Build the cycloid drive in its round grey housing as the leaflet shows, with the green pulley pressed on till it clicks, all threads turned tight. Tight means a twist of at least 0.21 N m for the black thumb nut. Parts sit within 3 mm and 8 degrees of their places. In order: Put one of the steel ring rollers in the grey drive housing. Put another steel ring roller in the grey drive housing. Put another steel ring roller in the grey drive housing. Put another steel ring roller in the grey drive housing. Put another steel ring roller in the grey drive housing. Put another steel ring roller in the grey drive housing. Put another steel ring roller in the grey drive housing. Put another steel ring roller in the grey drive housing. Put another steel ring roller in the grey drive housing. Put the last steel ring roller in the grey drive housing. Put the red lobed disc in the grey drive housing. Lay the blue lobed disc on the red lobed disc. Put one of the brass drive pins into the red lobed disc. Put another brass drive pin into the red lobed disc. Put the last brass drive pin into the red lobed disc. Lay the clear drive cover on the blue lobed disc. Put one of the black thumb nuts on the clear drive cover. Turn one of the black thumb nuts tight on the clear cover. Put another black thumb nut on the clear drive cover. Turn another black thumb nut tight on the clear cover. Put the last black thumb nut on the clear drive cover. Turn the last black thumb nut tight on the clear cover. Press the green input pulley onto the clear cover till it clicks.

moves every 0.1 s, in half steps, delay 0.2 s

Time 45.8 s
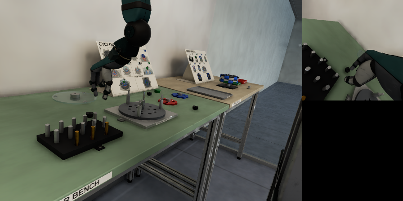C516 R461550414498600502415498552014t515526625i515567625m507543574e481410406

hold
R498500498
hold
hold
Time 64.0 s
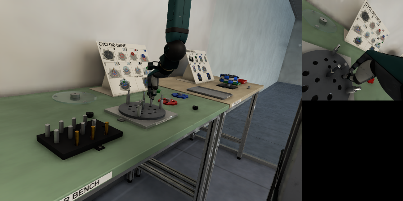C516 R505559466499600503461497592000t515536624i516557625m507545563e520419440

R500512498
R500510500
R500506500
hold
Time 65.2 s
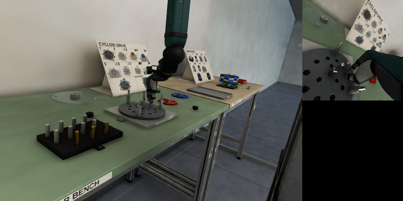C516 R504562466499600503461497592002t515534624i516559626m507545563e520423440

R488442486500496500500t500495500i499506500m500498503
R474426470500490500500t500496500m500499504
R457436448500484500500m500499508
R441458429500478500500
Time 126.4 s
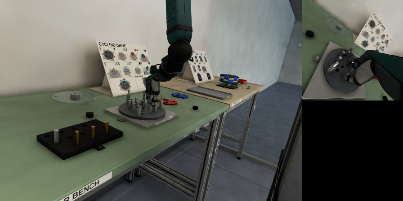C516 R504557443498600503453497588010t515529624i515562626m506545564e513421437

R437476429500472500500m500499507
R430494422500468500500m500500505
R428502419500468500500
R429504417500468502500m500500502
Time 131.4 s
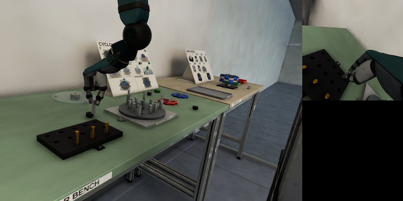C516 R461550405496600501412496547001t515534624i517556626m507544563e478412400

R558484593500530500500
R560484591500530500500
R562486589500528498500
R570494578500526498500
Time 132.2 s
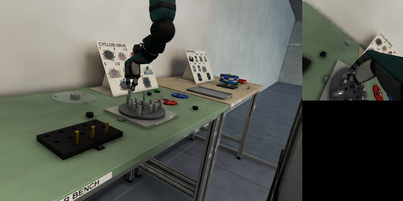C516 R486545440498600502439497579001t515534624i517556626m507544563e501406427

R523550497
R508530499
R504512501
R502502502
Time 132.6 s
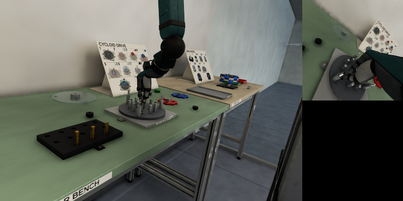C516 R496557441498600503446497584001t515534624i517556626m507544563e506419433

hold
hold
hold
R500504500
R500510502
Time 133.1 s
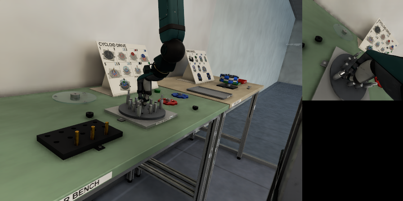C516 R497559441498600503446497584001t515534624i517556626m507544563e507421433

R500512502
R500512500
R498512500
R498510500
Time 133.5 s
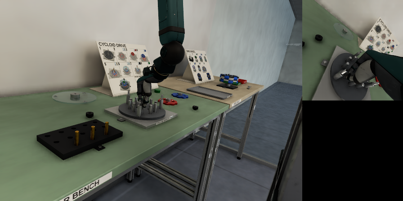C516 R497561442498600503446497584001t515534624i517556626m507544563e507422433

R500506500
hold
hold
hold
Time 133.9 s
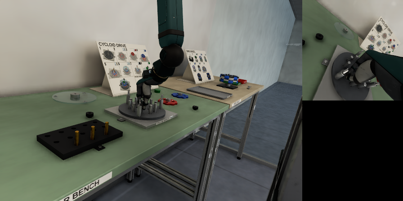C516 R496563442498600503446497584001t515534624i517556626m507544563e507425433

R500498500t500506498i500495498
Rt499500500i500499500
R500498500t500498500i500502500
R500494500t500499500i500501500
R500482500t501498500i500502500
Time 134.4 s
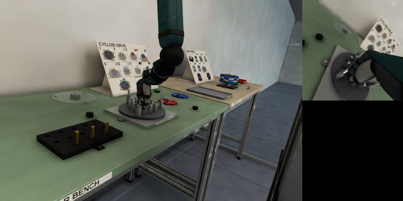C516 R496563442498600503446497584002t515534624i516557626m507544563e507424433

R502468500500502500500t501496500i500505500m500500501
R505444509500504500500t500485500i499517500m500499505
R511428522500506500500t500488500m500499504
R522438547500512500500m500498505
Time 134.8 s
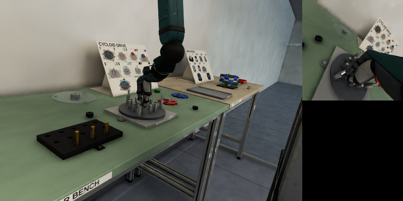C516 R497559442498600503446496584006t516531624i516559626m507544564e507421433

R533460571500518500500t500497500m500500506
R541488586500520500500m500501506
R544510591500520500500
R544520591500518498500
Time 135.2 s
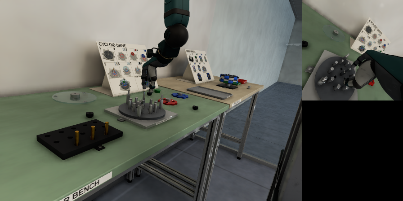C516 R501546451498600503454496588025t515519624i515575626m507543570e514407435

R546522591500518498500
R546524591500518500500
R546524591500516500500
R546522591500514498500
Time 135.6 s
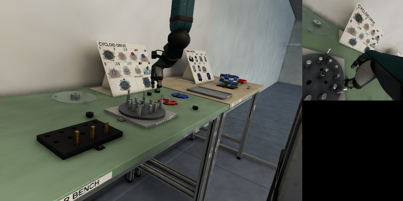C516 R509550471499600503466497594026t515518625i515575626m507544574e524410441

R546522589500514500500
R544522589502514500500
R544524589502512500500
R541530582500510498500
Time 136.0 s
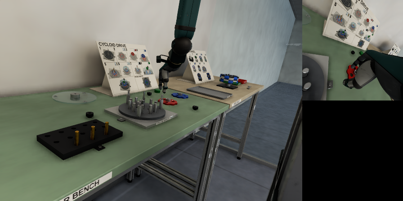C516 R518555491499600502478498597026t515518625i515575626m507544574e533417444

R537534570500508498500
R522534543
R510530516502502500500
R502518500
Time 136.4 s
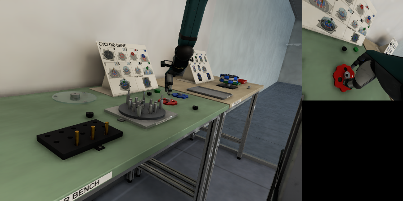C516 R527562508500600502485498599026t515518625i515575626m507544574e540428446

R500508498
hold
hold
hold
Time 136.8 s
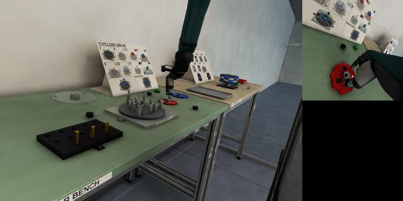C516 R528566510500600503486497599026t515518625i515575626m507544574e541434445

R500510500t500501500i500499500
R502520502
R502526500
R500522500t500506500i500493500
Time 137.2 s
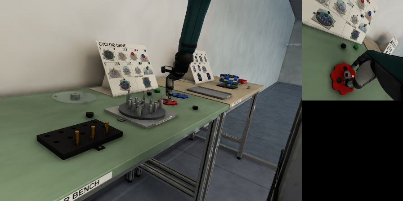C516 R528567511500600503486497599026t515518625i515575626m507544574e541435445

R500514498
Rt500505500i500493500
Rt500505500i500493500
Rt500505500i500493500
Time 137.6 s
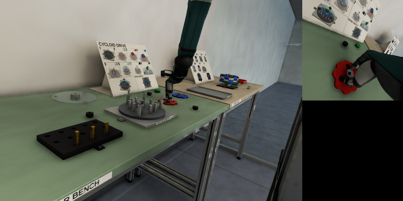C516 R528571511500600503486497599018t515523625i515569626m507544574e541439444

Rt500505500i500498499
Rt500503499i501495498
Rt500507498i501490497m500500499
Rt501510497i502485496m500500497
Rt501512497i502485496
Rm500500497
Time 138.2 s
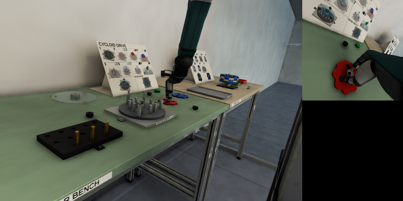C516 R528571511500600503486497599012t515527624i515564625m507544573e541439444

R502498500500504502500i502487496m500500497
R502496500499508506500m500500497
R504492501501514510500
R506490501500518514500t501513497m500500497
R502498500499514510500
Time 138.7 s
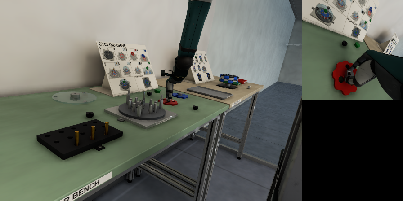C516 R528571511498600502489498599012t515526624i515563625m507544569e541439445

R498506502t501510498i502491498
Rt500503499i500497499m500500501
Rt500499500i500501500m500500502
R500498498t500497500i500503500
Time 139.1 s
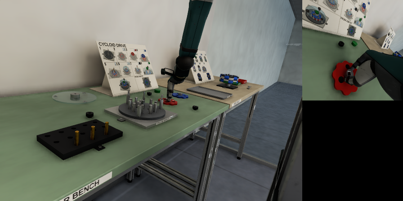C516 R528571511491600502498498600012t515526625i515563625m507544566e542439445

R500496498t500495500i500505500
R500494500t500490500i500512500m500500502
R500494500t500494500i500510500m500499504
Rt500498500i500505500m499499505
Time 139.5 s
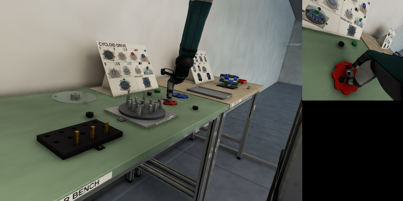C516 R528571511491600502498498600017t515523625i515567626m507544568e542439445

hold
hold
Rm500500501
hold
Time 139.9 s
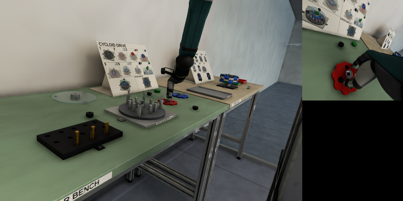C516 R528570511491600502498498600026t515518625i515576626m506543573e542438445

hold
R500506500t500501500i500499500
R500510498t500506500i500494500
Ri500494500
Rt500505500i500494500
Rt500505500i500493500
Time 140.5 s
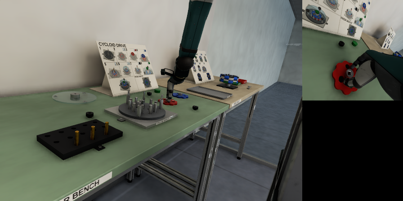C516 R528571511491600502498498600021t515521625i515572626m506543574e542439445

Rt500504500i500493500
Rt500505500i500493500
Rt500502500i500498499
Rt500505499i500493498
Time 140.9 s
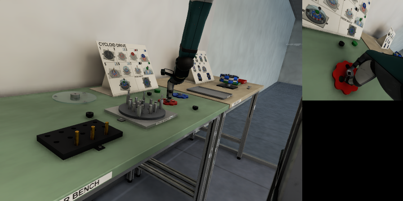C516 R528571511491600502498497600013t515526625i515566626m506543574e542440445

Rt500509498i501489497m500500497
Rt501512496i502486496
R500498500m500500497
R498484498m500500497
R495468493t501512497m500500497
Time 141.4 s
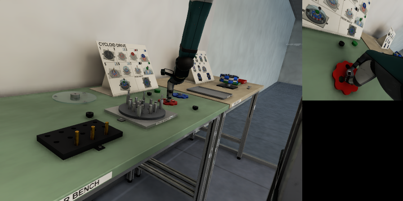C516 R528571510491600502498498600011t515527625i515564626m506543572e542440445

R483450473502496500500m500500497
R471438450500492500500
R461436434500490500500m500500497
R454440425500488500500
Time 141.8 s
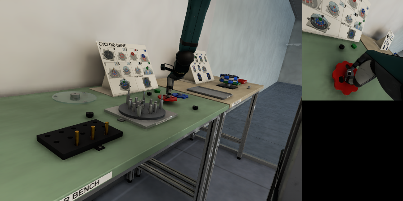C516 R526563506491600503496497600012t515527624i515564626m506544568e541432445

R452444421498488500500m500500497
R451446418498486500500
R449454416498486500500
R447462414498484500500m500501498
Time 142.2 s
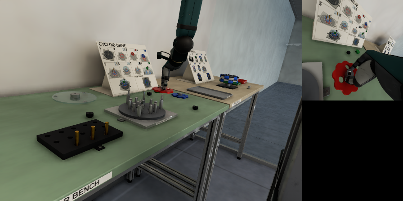C516 R517551490491600502488497599012t515527624i515564626m506544565e534415444

R444472411500482500500
R442482409500480500500
R444494409498480500500
R449500416498482500500
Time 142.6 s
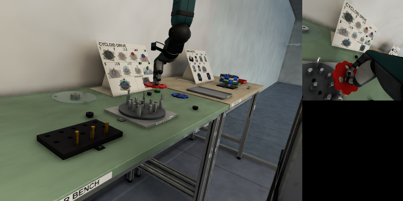C516 R507543471491600501475497597012t515527624i515564626m507545563e525405440

R464510440500486502500
R478518469
R489514488
R496504497498498500500
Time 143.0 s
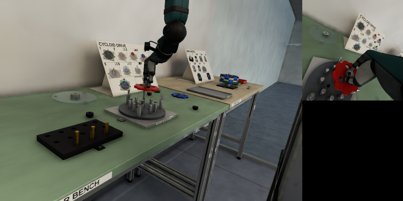C516 R498544456491600500464497593012t515527624i515564626m507545562e515404435

hold
hold
hold
R500500500
